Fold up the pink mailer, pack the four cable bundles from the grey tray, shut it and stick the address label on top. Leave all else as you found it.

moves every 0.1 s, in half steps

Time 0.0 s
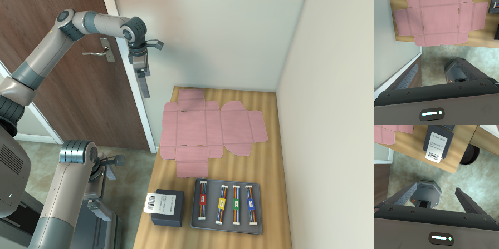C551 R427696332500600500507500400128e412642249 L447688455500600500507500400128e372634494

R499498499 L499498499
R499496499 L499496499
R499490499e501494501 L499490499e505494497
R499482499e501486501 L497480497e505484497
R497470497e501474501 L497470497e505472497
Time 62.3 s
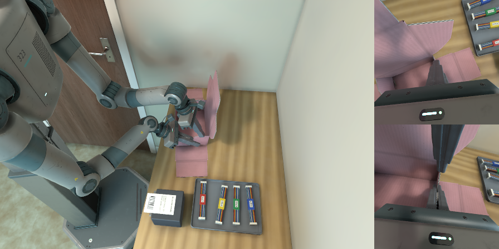C551 R501750418580560501501500400002e395701352 L505732417536593492477501403000e405695450

L499514499
hold
hold
R501516499499500499512
hold
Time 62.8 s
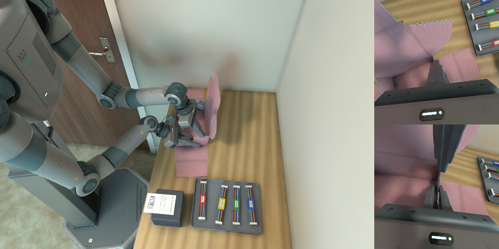C551 R501750418580560501501500400014e395701352 L505732417536593492477501403000e405695450

hold
hold
L496516502
L490522499
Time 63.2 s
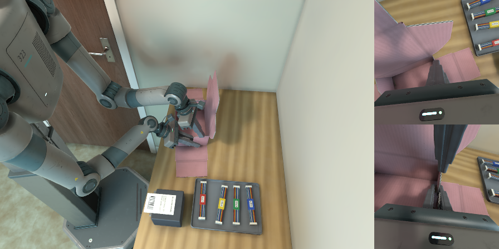C551 R501750419580560501501500400014e395701352 L505732417536593492477500403000e405695450

L487524499
hold
hold
hold
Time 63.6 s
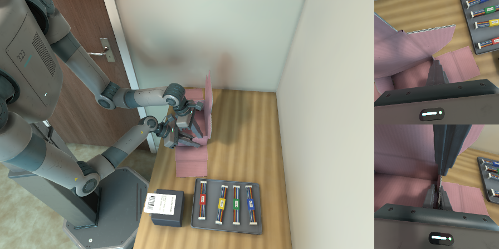C551 R501750419580560501501500400014e395701352 L503733417536593492477500403000e404696450

R501514496499500499486
hold
R500516497
hold
hold
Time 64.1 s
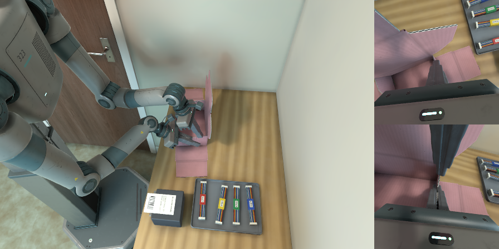C551 R501750418580560500500500400002e395701352 L503733417536593492477501403000e404696450

hold
R500516500499500499511
hold
hold
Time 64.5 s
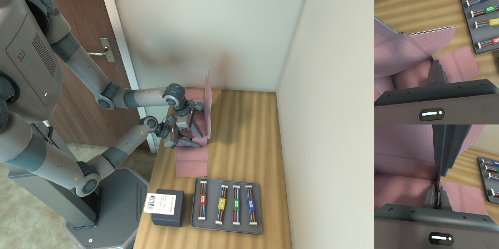C551 R501750418580560501501500400013e395701352 L503733416536593492477501403000e404696450

hold
L503518503
L503522503
hold
L503524503
R501514499499502499487
hold
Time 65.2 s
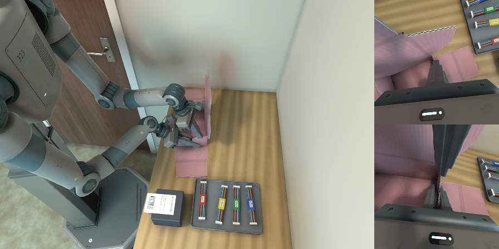C551 R501750418580560501501501400007e395701352 L503733417536593492477501403000e404696450

R501516499
R500516500499500499500
L497516500499500499500
L490502505498500496500
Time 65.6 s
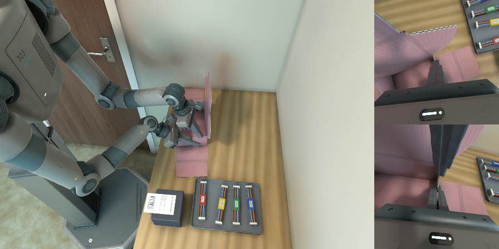C551 R501750418580560500500500400002e395701352 L503733417537593492477501403000e404696450

R500512500 L476478519499498492500
R501504499 L459450541499496486500
R501500499 L449434573500494482500
L451440604500492479500
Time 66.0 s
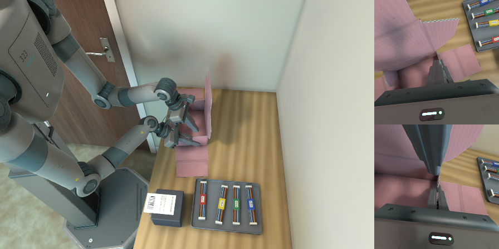C551 R502750418580560501501500400002e395701352 L498727424543590493479502402000e397698454

L457460627500492479500
L462476640501492477500
L464482644503492479500e409508591
L461486644503492479500
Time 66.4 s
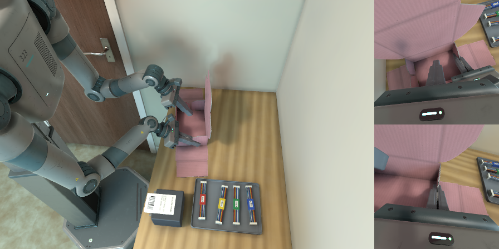C551 R502750418580560501501500400002e395701352 L492723445554584495484505401000e384701468

L455488642503492479500
L446494639501492477500
R499498499 L435498634501492477500
R499496499501500499500 L426504629501492477500
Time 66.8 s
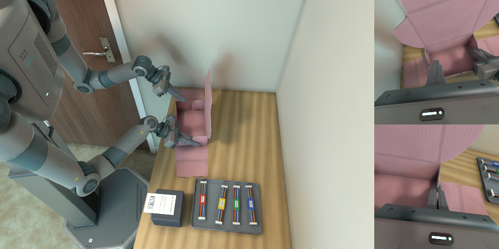C551 R502750418580560501501500400002e395701352 L484722466563578498489507401000e366700482

R499492499503500500500 L420506624503492479500
R500486497506500500500 L417508621503492479500
R500480497510500501500 L422524613503492476500
R498478496511500499500e500502482 L433550601503492476500
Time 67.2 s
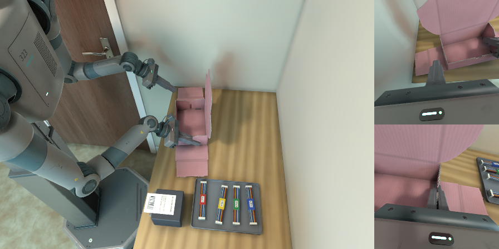C551 R502748418580560502501503400002e395701351 L472724485572570501493508401000e343694493

R497476497511500499500 L451582574501492474500
R497478497511500499500 L473608546503492476500
R500480497511500499500 L490612520503492479500
R500486497 L498596506502494483500
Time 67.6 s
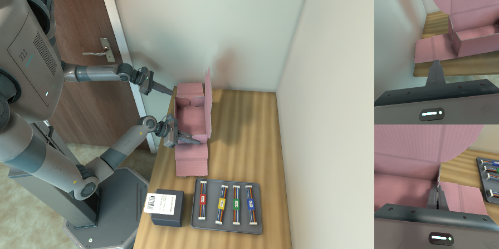C551 R501745418580560505501508400002e394701348 L468740493580560505499510401000e330691491

R500488497507500498500 L501566499502496489500
L500538497
R499496499503500500500 L500516497
hold
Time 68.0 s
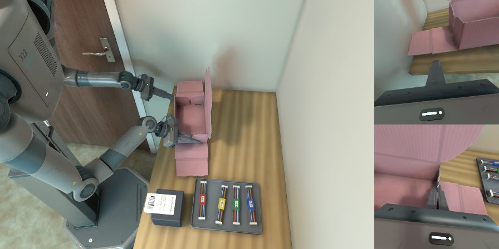C551 R502744418580559507501510401002e394701347 L468747493582557506500510401000e329692486

hold
R499498499
hold
L508500499
R497496500501500501500 L525500498500498497500
L538498499
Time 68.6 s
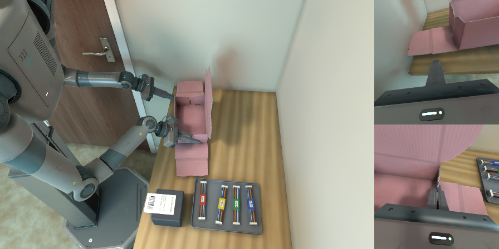C551 R501744418580559507501510401002e394701347 L469747493582557506500510401000e331692486

L541494499500498500500
L531486498
L518478497
L507472495
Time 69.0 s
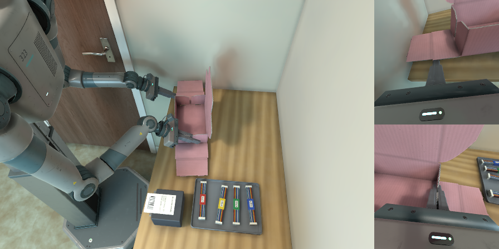C551 R502744418580560507501510401002e394701348 L475746493582557507501510401000e336694485

R497500497500500500500 L501468493
R497502497 L501468487497500500500
R499508499496500499500 L500474482496500499500
R499512499493500499500 L500482473493502499500
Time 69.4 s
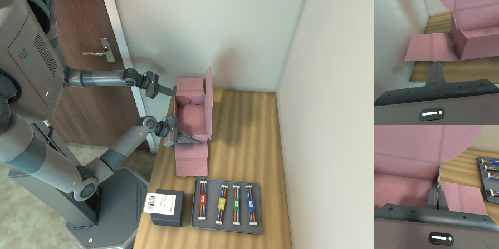C551 R501744418580560507500511401002e394701348 L475741492582557507501509400000e336694485

R499516501489498501500 L499492467490502499500
R497518500487498499500 L499498459490502499500
R496520502487498499500 L500504452490500499500
R496518502489500498500 L501508448490500499500
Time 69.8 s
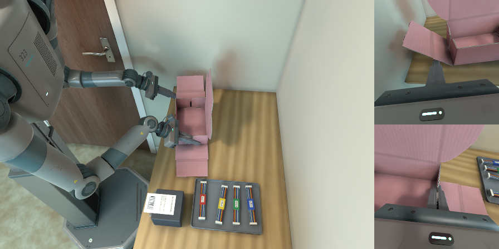C551 R502747418579561503500505400002e395701349 L475741487582557504501505400000e335695484

R497516503490500499500 L499510446490500499500
R497510503 L500508452
R499506501 L500506457
R497502500497498500500 L498502469
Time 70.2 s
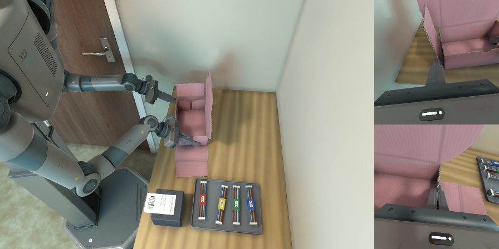C551 R502749418580561500500501400002e395701352 L475742480582557501501501400000e335696479

L499500480
hold
hold
hold
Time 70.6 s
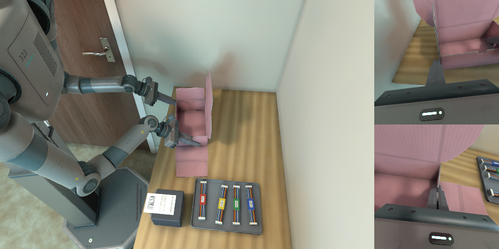C551 R502750418579561500500500400002e395701352 L475743478582557501501500400000e335696477

L505464494
L512430492
L518394492499502499500
L519376490499502499510e525506511
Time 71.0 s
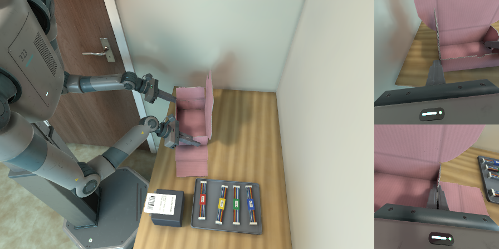C551 R502749419579561503501503400002e395701351 L476736478581558502501501400000e337696477

L515380489499502499508
L510394482497502497514
L507422477
L507456474499500499534
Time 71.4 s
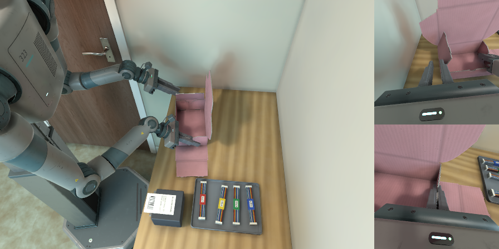C551 R501750418579561502501501400002e395701351 L479720477582558501501500400022e340697478

L511490470
L517514469500500500520
L528534471
L537548476500500500511
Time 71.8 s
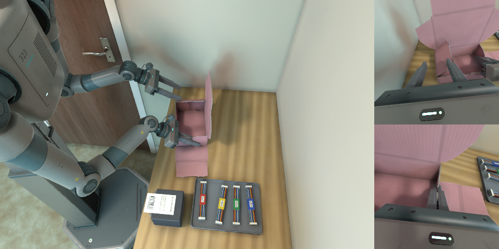C551 R501750418580561500501500400002e395701352 L481720472582558501501500400065e343699474

L544560483
L547566489500500500497
L553566491
L558564495500500500486
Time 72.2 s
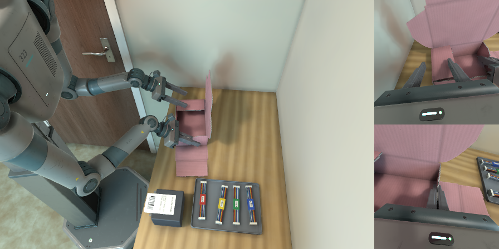C551 R502750418580560500500500400002e395701352 L488729470582558500500500400073e349700472

L564560497
L567556500500500500489
L571548501
L570544503500500500494
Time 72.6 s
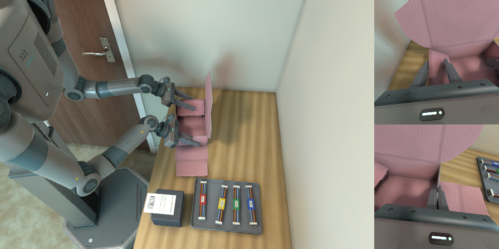C551 R502750418580560500500500400002e395701352 L499738470582557500500499400049e358702471

L558536503
L546532503
L527522505
L512514508503500500493
